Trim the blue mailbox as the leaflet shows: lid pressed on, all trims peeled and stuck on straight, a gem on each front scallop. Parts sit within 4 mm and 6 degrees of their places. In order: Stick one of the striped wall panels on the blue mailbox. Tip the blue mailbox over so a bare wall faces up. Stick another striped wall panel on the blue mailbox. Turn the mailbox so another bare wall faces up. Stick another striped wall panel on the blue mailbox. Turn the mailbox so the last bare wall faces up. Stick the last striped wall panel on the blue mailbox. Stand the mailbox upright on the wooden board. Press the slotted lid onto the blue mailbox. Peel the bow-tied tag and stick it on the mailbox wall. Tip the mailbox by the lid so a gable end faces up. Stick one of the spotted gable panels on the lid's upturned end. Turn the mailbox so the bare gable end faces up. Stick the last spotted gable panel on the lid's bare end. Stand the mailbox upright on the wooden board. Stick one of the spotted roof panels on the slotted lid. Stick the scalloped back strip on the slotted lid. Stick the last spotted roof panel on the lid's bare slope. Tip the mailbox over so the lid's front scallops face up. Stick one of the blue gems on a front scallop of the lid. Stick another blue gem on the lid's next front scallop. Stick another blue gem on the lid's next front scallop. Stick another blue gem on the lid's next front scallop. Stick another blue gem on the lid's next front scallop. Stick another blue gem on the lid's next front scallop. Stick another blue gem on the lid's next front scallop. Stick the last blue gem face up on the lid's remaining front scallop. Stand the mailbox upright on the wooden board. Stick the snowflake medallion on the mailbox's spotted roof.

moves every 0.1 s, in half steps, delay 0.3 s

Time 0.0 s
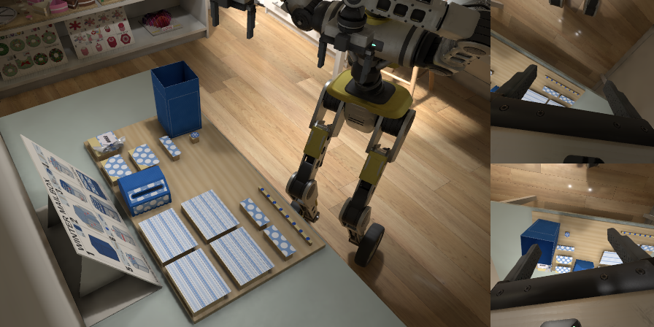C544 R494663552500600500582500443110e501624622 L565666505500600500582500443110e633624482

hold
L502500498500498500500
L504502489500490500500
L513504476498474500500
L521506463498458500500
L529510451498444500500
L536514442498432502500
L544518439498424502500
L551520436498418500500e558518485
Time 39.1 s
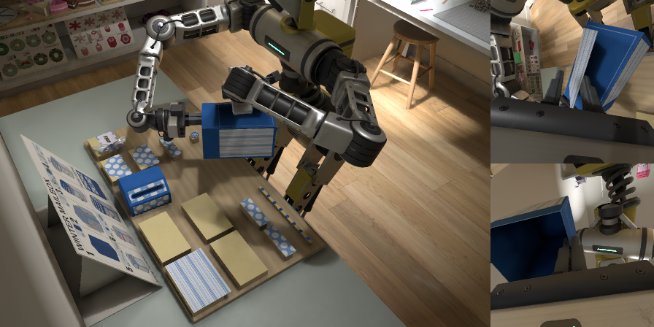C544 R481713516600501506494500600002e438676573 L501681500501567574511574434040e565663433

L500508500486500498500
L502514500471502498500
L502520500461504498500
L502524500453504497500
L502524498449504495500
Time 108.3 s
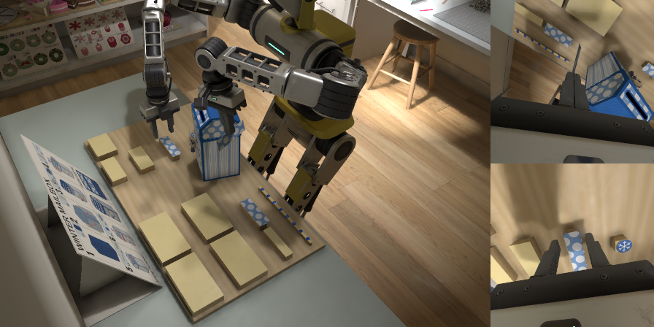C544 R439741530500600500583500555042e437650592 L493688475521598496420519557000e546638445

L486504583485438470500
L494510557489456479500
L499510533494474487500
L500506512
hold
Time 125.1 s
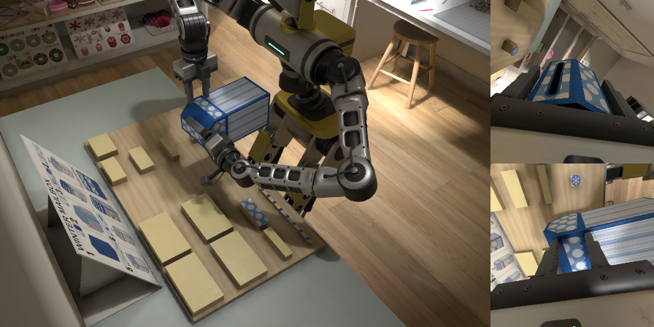C544 R471693512501600500577499563041e450629580 L468713501436500577471407476100e569694436

R531504433
R526506444
R515510465
R506512487
hold
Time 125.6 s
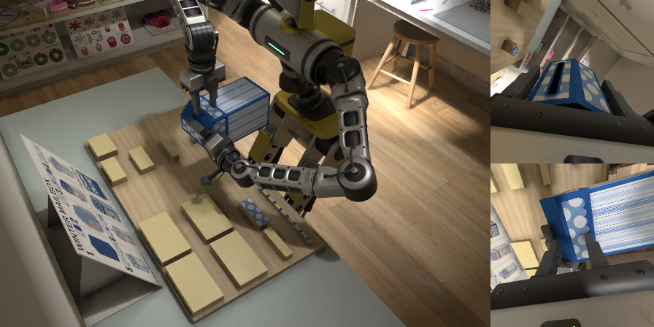C544 R477693497501600500577499563041e456630566 L468713501436500577471407476100e569694436

hold
hold
R500496498
R496490503
R485492518
R472500532
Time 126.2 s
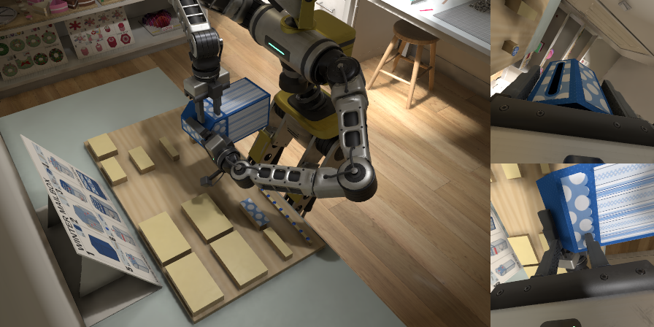C544 R479694493501600500577499564041e458631561 L468713501436500577472407476100e569694436

R479508525
R493512509
hold
hold
R498498502
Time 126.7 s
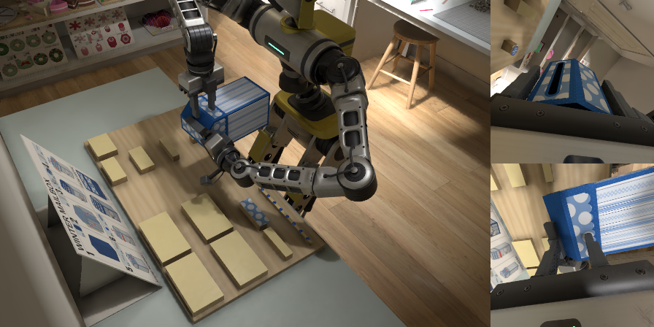C544 R476694497501600500577499563041e455631566 L468713501436500577471407477100e569694436

R497492505
R485492518
R474498532
R479506525
R493512507
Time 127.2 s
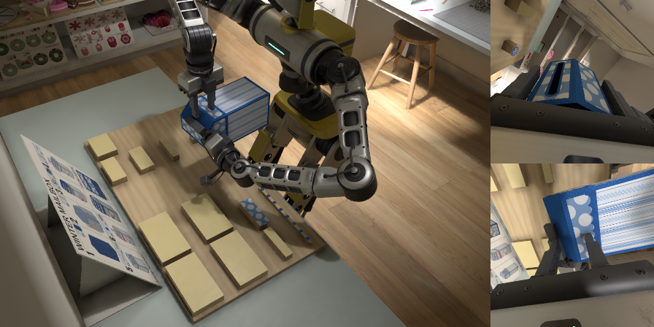C544 R475693498501600500577499563041e455631567 L468712501436500577471407477100e569694436

R500510498
R500504500
R500498502
R496492503
R484492516
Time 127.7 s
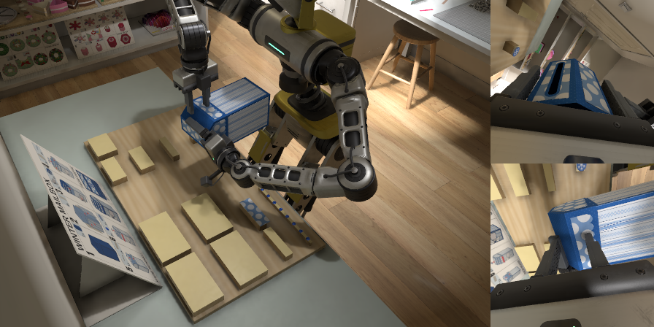C544 R472694502501600500577499563041e452631571 L468713501436501577471407477100e569694436

R474498532
R479506525
R491512509
R500510500
hold
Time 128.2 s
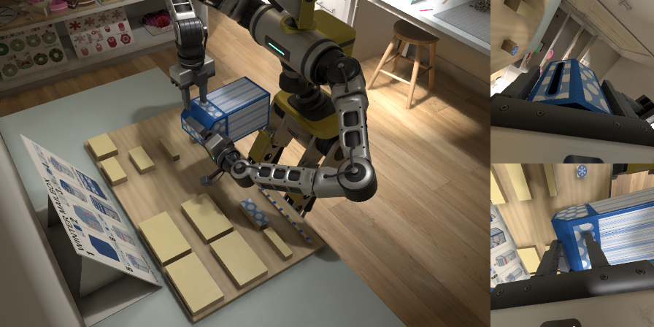C544 R469693506501600500577499563041e451630576 L468713501436500577471407476100e569694436

hold
R498496500
R496488503496498499500
R494476513485498494500 L502496500499502504500
R487466524472498490540 L500496502494502511500
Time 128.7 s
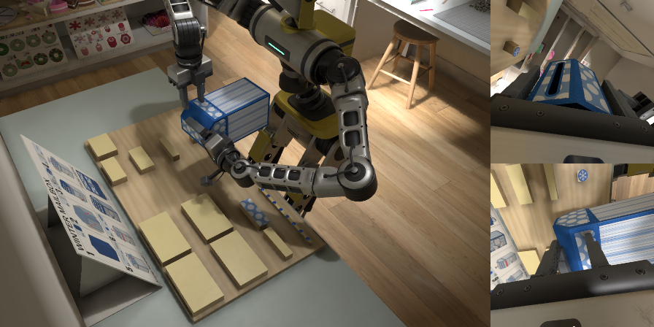C544 R468694507501600500577499563041e450631577 L468713501436501577471407477100e569694436

R480462539455496482540e466518628 L500492502487504522500
R475462550442496476540 L503486504479506533500
R478468560433496471540 L507476505472508547500
R487476565431494472500 L509466507468508555500
R503492562429494474500 L511454506464508560500
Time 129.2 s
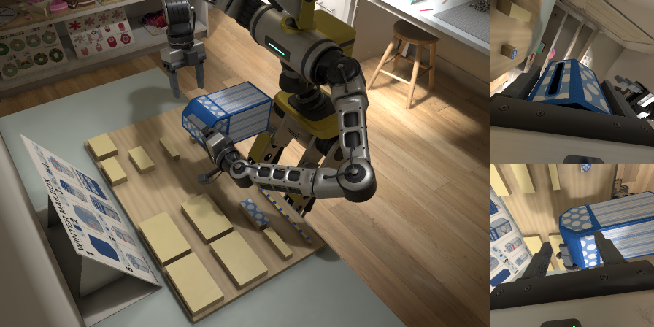C544 R464686513511596474576508564081e445632594 L468711501438498579483403484100e569695436

R520506552431496474500 L511444508462510560500
R535520533436498475500 L513452508466510556500
R545528518440498476500 L513462508469510551500e495490497
R543528506449498481500 L513472508474508544500
R532522499459500486500 L511478506477506538500
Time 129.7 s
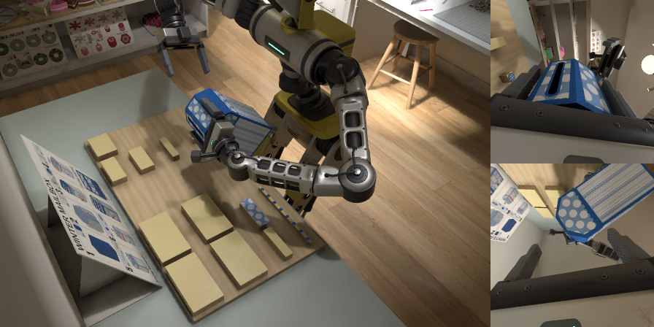C544 R465684529533556424578529556110e446659639 L471700503447495585535408516100e569696437

R528518496466500489500 L511486506481506533500
R528518496470498490500 L511488506483506533500
R525518494473498492500 L513490508479506535500
R523514495475500494500 L514492510475506538500
R516510496483500496500 L513500508479506533500
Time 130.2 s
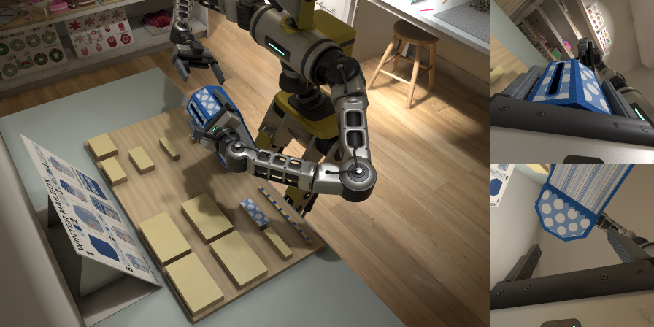C544 R474690530539518410582537543110e454673651 L474694505454496589565431530100e568695436

R506504499494500499500 L509510507487504524500
L505516503494502513500
L502520502
L500516500498500500500
L500512500498500500510
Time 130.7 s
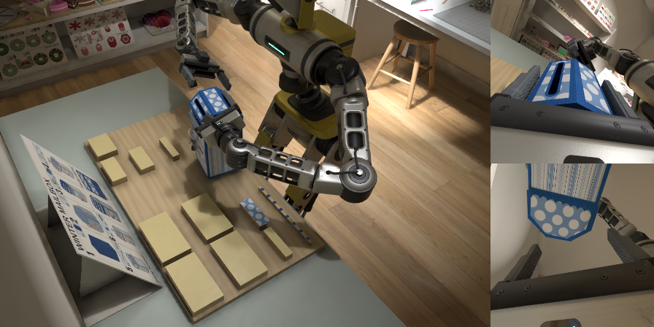C544 R479693528540500408584539537110e454681650 L477693507460499591584460537100e569696437

hold
L500502500
hold
hold
L498496500
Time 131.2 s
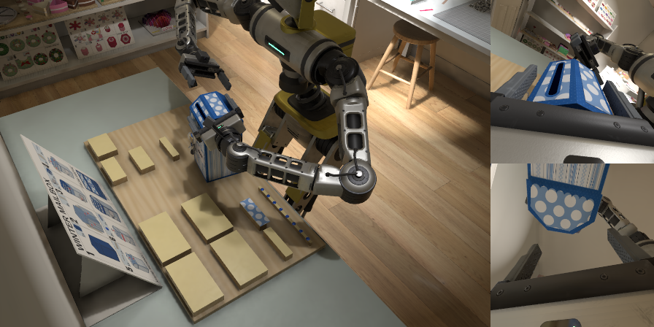C544 R479693529540500408584539537110e454680650 L477697507460500592585463537110e569698437

L498490498
L497484490
L499480480
L507480463
L518484445
L528490427e538476494
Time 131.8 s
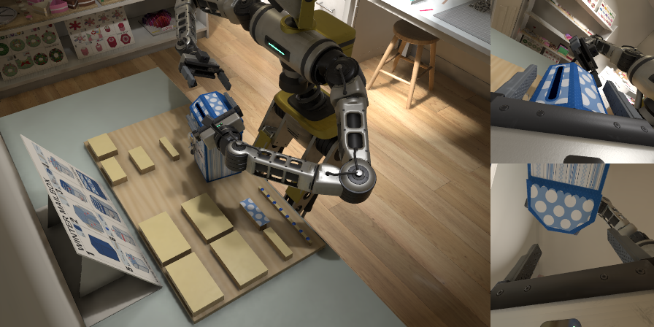C544 R479693529540500408584539537110e454680650 L477695507460500592585463537110e569697437

L534496416e542474496
L533502410494496503500
L531512409485492506460
L531530410469484511460
L530550415453476513460
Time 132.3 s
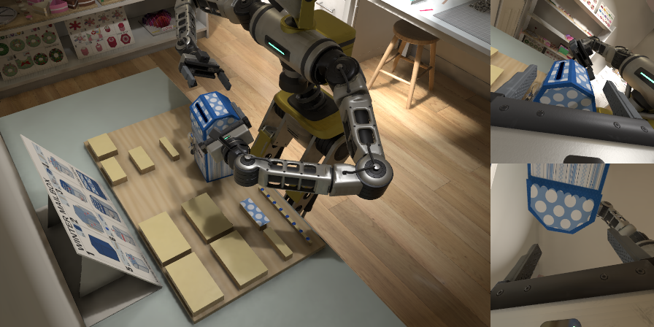C544 R479693529540500408584539537110e454680650 L482691490460500592585463537110e576692436

L533568422440472517460
L541580433432474516460
L548590444425476513484
L554594456423478509500
L556596468422482505500
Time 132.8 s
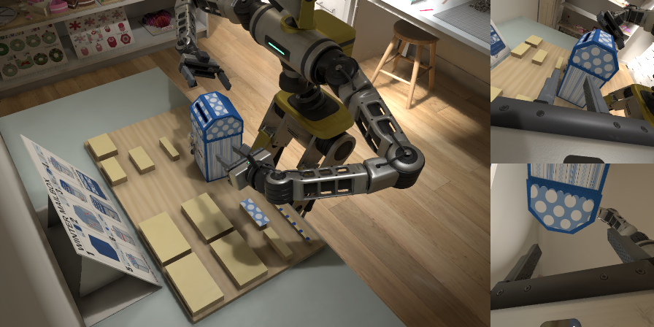C544 R479693528540500408584539537110e454680650 L492704465441529576578494563029e593683437

L557594477423486501500
L547574489439490499500
L530546498461494498500
L518530501473496496500
L516526502477496495500
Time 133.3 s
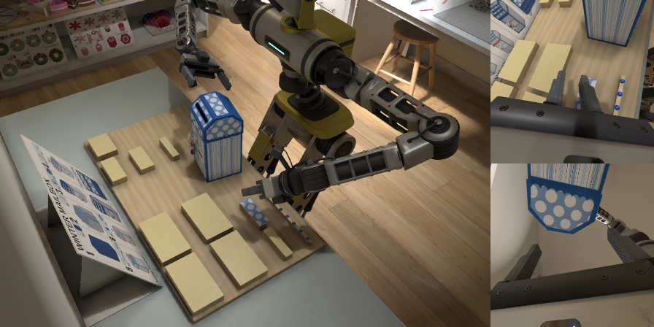C544 R479693529540500408584539537110e454680650 L507729456429563531566545561024e611668445

L516526502477498497500
L516526502477498497500
L517526506477498495500e507512503
L515524506477496495500e507520503
L507514503484498498500e504516501
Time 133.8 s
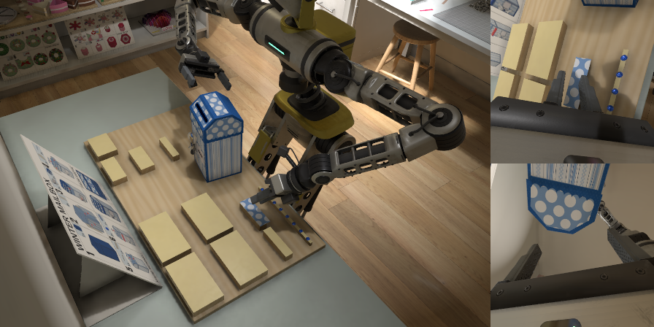C544 R479693529540500408584539537110e454680650 L511736456430570513565556551024e613663447

hold
hold
hold
hold
hold
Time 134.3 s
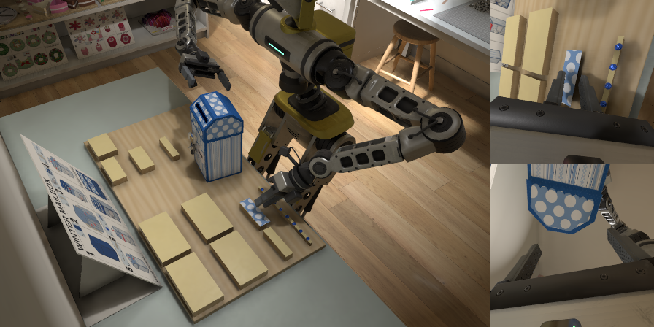C544 R479693529540500408584539537110e454680650 L514741457431573501566562543024e614666448

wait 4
R504500489 L500502498
R511500476 L497506496
R518500459 L493510495
R524502444500502500500 L491514493
R531502433 L491516493500498500500
R532502427 L491516493
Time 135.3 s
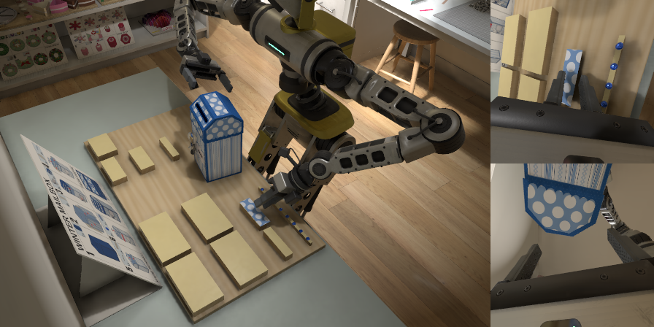C544 R481693525540500408584540537110e452682647 L514742457431573501566562543024e614666447

R526506431 L493512493
R520512441 L495506497500500500476
R510516458 L498502498
R502518475 L498500498
R498518488
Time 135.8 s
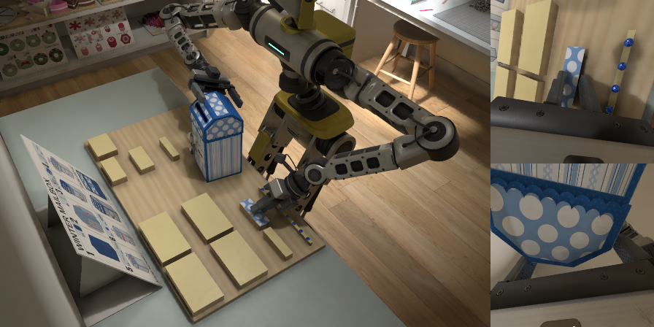C544 R488694509540500408584539536110e442692627 L512745455431573501565562544024e611670445

R497514492
R497506496
R498502498500500500460
hold
R500500498
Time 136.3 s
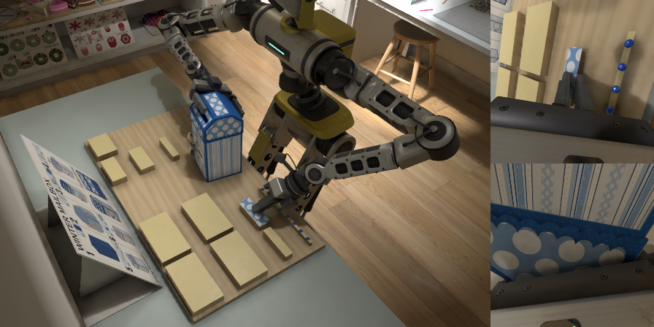C544 R489698502539500408584540536110e441697619 L511745455431572501565562543009e612670445

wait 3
R500500498
hold
hold
R500496498 L500504498
R498492498 L500500498
R496484499501500496500 L498490498
R492480499504500489500 L493476497
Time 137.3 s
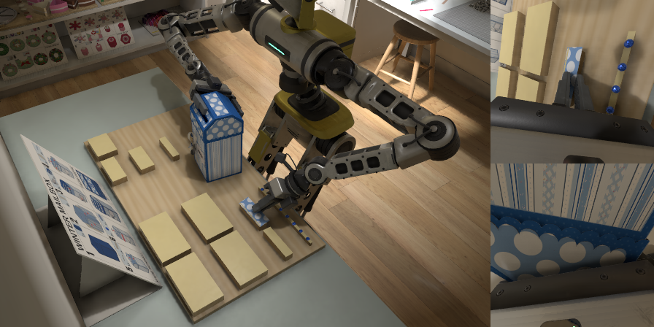C544 R489698502539500408584540536105e441697619 L511745455430572501565563543009e612670445

R479482495509498478500 L481460493
R466486489515498467500 L473448494503502493500
R456490488520498459500 L450426491501504496500
R450498487521498452500 L434416493502504498500
R447504486521498452500 L424410503502506498500
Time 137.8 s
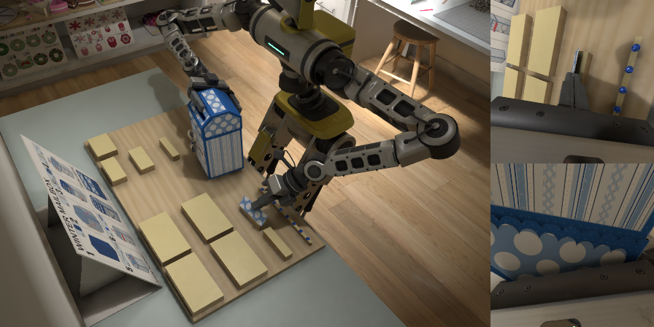C544 R486694501540500408587530538105e439693619 L509740454430572500565563544000e612668446

R452508487520496455500 L419410514502506498500
R462514489517498463500 L419412526502504498500
R473520492512500474500 L423416538502504498500e390534466
R485520496506500487500 L427418551500504500500e385516472
R494516499 L431422565500504500500
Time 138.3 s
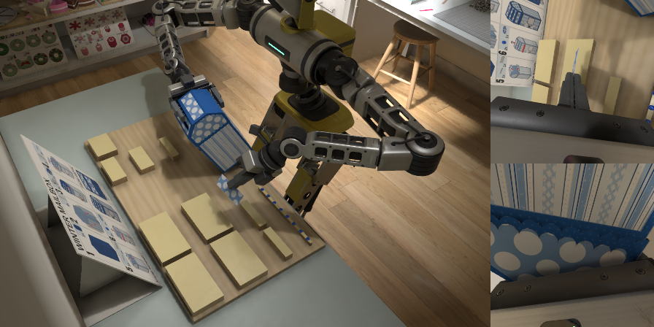C544 R474694498543500410589485542105e436683617 L492717454432574504568560541000e600677439

R500512500 L439428578500506498500
R500508500500500500500 L448434586502506498500
L464444598502504500500
L479454604502504500500
L495468602500506500500
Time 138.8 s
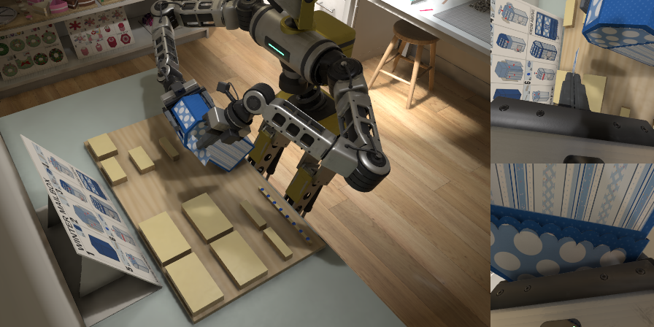C544 R470698496543500410587471541105e436683616 L473696470434575508571559538000e568682433

L507478592
L514488569502504500500
L513496545
L507500523
L503500508
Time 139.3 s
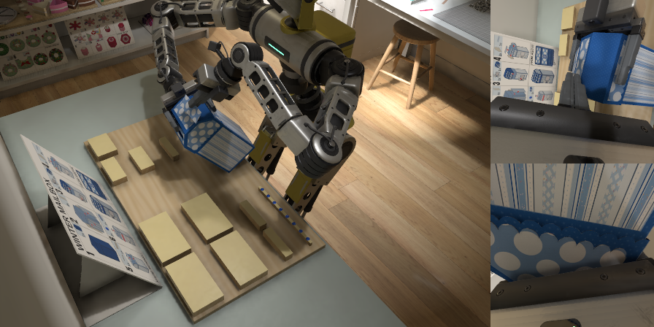C544 R470699496543500410586471541105e436684616 L468684496435575511573558536000e542675438

hold
hold
hold
hold
hold
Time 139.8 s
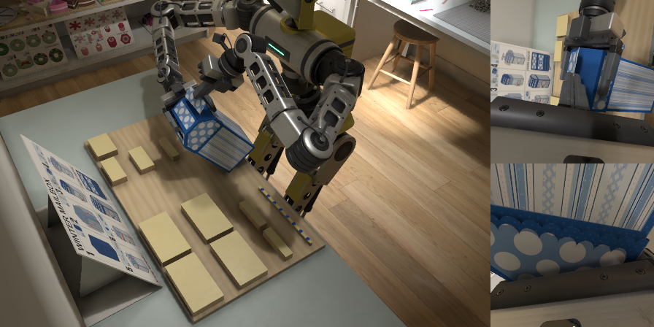C544 R470699496543500410586471541105e436683616 L470684502435575513574557536000e539674439

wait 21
L500506502
L500514502
L500516502
L500514502498498500520
L500508502
R500500500500500500500
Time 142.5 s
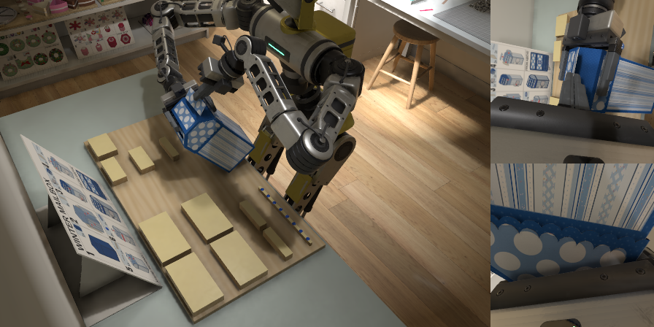C544 R470699496543500410586471541105e436683616 L470685502436575513574557536000e539675439

hold
L500502500500500498500
L500504500501498492500
L500504500500496484500
L502508502498492472500
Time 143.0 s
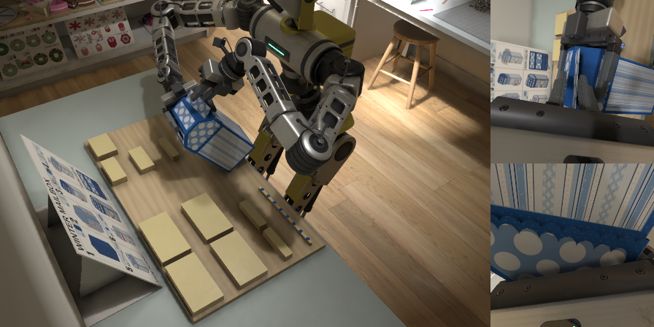C544 R470699496543500410586471541105e436683616 L470687503435575512574557536020e539676439

L504510501494490460500
L504510501493490451500
L504508501492490447500e454440533
L505508503492492449500e465426534
L504504501493494454500e472434532
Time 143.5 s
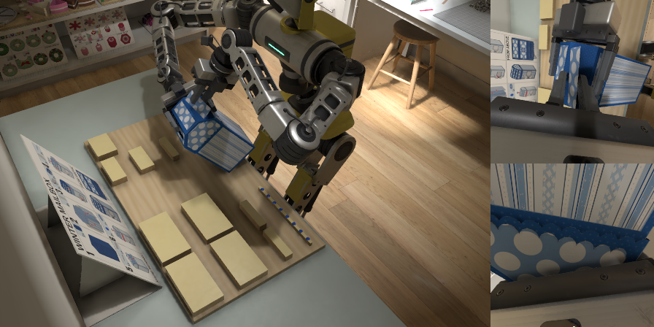C544 R470699496543500410586471541105e436683616 L471689503456589506583539539020e532671443

L504504499495496466500e480456527
L502502500497498478500
L502500500499498490500
hold
L500500500
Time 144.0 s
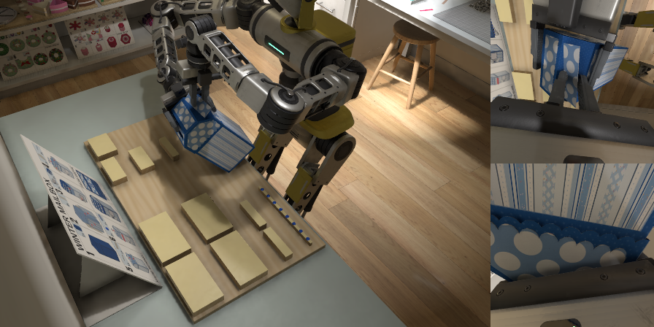C544 R470699496543500410586471541105e436683616 L472691503495600499590505543020e522656452

hold
hold
hold
hold
hold
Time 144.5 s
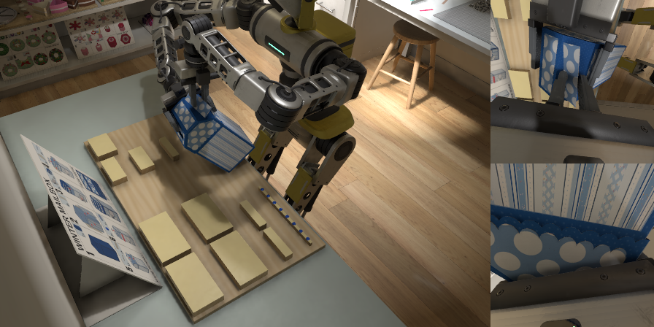C544 R470699496543500410586471541105e436683616 L472691503497600498590503544020e521655453

hold
hold
hold
hold
hold
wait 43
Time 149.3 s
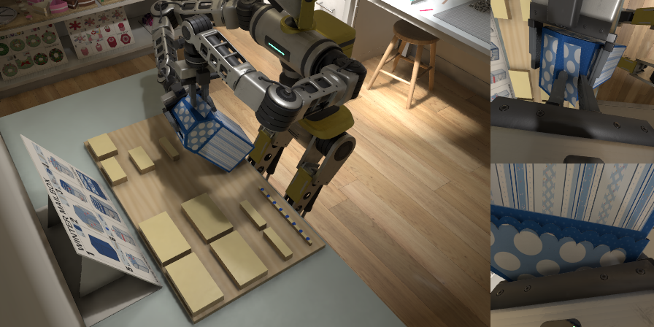C544 R470699496543500410586471541105e436683616 L472691503497600498590503544020e521655453

hold
hold
hold
hold
hold
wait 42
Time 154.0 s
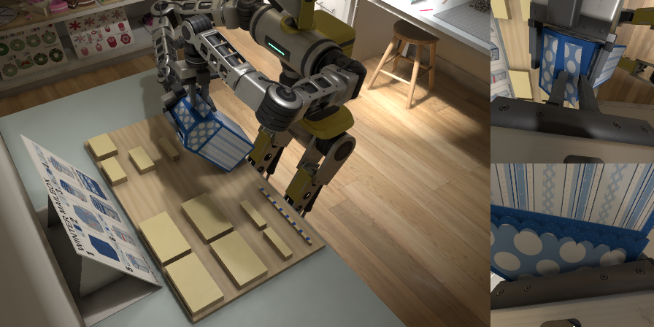C544 R470699496543500410586471541105e436683616 L472691503497600498590503544020e521655453

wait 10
L500500500498496502500e506484499
L498498500497492505500e508474501
L498496500495486509500e512470500
L498496498492480513500
L498494498488480518500
L496494501487482522500
